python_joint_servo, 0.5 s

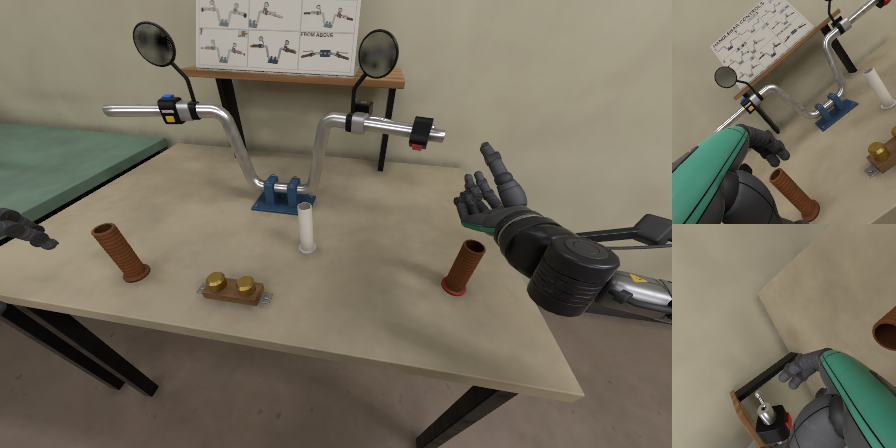R joints 99 87 -96 142 -4 -62 -108, 548 -290 244, 88 11 45, 46 -36 -81, 72, tips 15 3 125, 24 90 126, 6 90 125, -10 40 66, -21 39 60. L joints 91 127 -76 139 117 -23 -21, 421 349 186, 43 -17 -88, -83 31 -47, 66, tips 15 -6 124, 23 -87 126, 7 -87 125, -10 -41 66, -22 -39 59. Torso joints 157. Base. Head -6 26. Camera 196 -9 427, 77 -9 -64, -10 -100 2
right.servo_j([1.725, 1.523, -1.680, 2.481, -0.075, -1.088, -1.881])
right.gripper.move(0.072)
right.move_thumb(0.015, 0.003, 0.125)
right.move_index(0.024, 0.090, 0.126)
right.move_middle(0.006, 0.090, 0.125)
right.move_ring(-0.010, 0.040, 0.066)
right.move_little(-0.021, 0.039, 0.060)
left.servo_j([1.594, 2.219, -1.333, 2.427, 2.036, -0.408, -0.362])
left.gripper.move(0.066)
left.move_thumb(0.015, -0.006, 0.124)
left.move_index(0.023, -0.087, 0.126)
left.move_middle(0.007, -0.087, 0.125)
left.move_ring(-0.010, -0.041, 0.066)
left.move_little(-0.022, -0.039, 0.059)
torso.move(0.157)
base.move(0.000, 0.000, 0.000)
head.move(-0.100, 0.451)

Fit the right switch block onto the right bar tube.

right.servo_j([1.725, 1.518, -1.679, 2.479, -0.073, -1.091, -1.883])
left.servo_j([1.594, 2.216, -1.335, 2.423, 2.037, -0.408, -0.364])
left.move_ring(-0.010, -0.041, 0.067)
base.move(-0.006, -0.114, 0.191)
head.move(-0.097, 0.451)
